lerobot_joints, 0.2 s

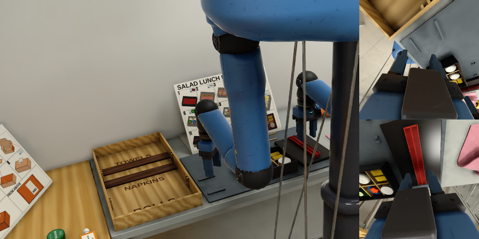R joints -5 -5 110 0 -106 3, 401 -188 935, 0 0 -100, 3 -100 0, 44. L joints 2 -14 122 1 -108 44, 340 222 950, 0 -1 -100, 71 -70 1, 60. Torso joints 809. Base. Camera -873 639 1762, 87 -23 -43, -31 -94 -12
{"right_j1.pos": -4.7, "right_j2.pos": -4.8, "right_j3.pos": 110.4, "right_j4.pos": 0.2, "right_j5.pos": -105.6, "right_j6.pos": 3.2, "right_grip.pos": 47, "left_j1.pos": 1.9, "left_j2.pos": -14.3, "left_j3.pos": 121.9, "left_j4.pos": 0.8, "left_j5.pos": -107.6, "left_j6.pos": 43.8, "left_grip.pos": 64, "t1.pos": 809.4, "forward.pos": 0.0, "left.pos": 0.0, "turn_left.pos": 0.0}

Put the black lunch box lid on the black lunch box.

{"right_j1.pos": -4.7, "right_j2.pos": -4.8, "right_j3.pos": 110.5, "right_j4.pos": 0.2, "right_j5.pos": -105.6, "right_j6.pos": 3.1, "right_grip.pos": 47, "left_j1.pos": 5.2, "left_j2.pos": -14.2, "left_j3.pos": 121.9, "left_j4.pos": 0.0, "left_j5.pos": -107.8, "left_j6.pos": 40.3, "left_grip.pos": 64, "t1.pos": 809.4, "forward.pos": 0.1, "left.pos": 0.0, "turn_left.pos": 0.0}
